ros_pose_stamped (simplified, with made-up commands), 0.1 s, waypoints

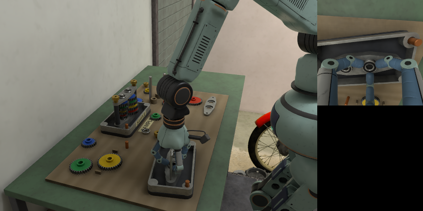R 363 340 806, 0 -2 -100, 43 90 -2, 27, tips 0 -23 132, 19 10 132, -18 10 132. Base. Camera 167 985 1353, 31 -84 -45, -94 -35 -1
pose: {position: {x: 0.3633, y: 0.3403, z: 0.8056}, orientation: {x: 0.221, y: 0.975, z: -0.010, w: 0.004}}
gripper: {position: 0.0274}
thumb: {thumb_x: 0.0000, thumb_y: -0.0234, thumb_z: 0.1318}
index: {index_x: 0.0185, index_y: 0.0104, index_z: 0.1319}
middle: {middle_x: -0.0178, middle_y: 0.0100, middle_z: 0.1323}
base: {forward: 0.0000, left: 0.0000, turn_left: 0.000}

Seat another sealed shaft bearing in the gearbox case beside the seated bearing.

pose: {position: {x: 0.3630, y: 0.3405, z: 0.8052}, orientation: {x: 0.221, y: 0.975, z: -0.009, w: 0.005}}
gripper: {position: 0.0249}
thumb: {thumb_x: 0.0000, thumb_y: -0.0244, thumb_z: 0.1323}
index: {index_x: 0.0190, index_y: 0.0110, index_z: 0.1319}
middle: {middle_x: -0.0183, middle_y: 0.0105, middle_z: 0.1323}
base: {forward: -0.0005, left: 0.0003, turn_left: 0.000}
